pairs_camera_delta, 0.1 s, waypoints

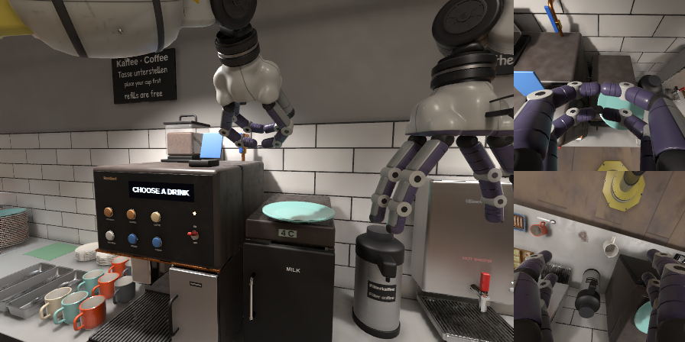R 359 86 410, 0 100 10, -100 0 1, 202, tips 29 -117 235, 29 116 235, -29 116 235, -29 -116 235. L 16 -90 627, 21 60 77, 96 3 -28, 0, tips 29 13 210, 29 -9 210, -29 -19 210, -29 19 211. Camera 200, 0 -100 -10

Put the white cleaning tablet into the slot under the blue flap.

R: position x=+0 y=+0 z=+0 rotation rx=-0.1 ry=+0.0 rz=-0.1 | L: position x=-52 y=+0 z=+7 rotation rx=-2.9 ry=+0.4 rz=-0.2 thumb thumb_x=+0 thumb_y=-1 thumb_z=+0 index index_x=+0 index_y=+2 index_z=-1 middle middle_x=+0 middle_y=+2 middle_z=-1 ring ring_x=+0 ring_y=-3 ring_z=-2
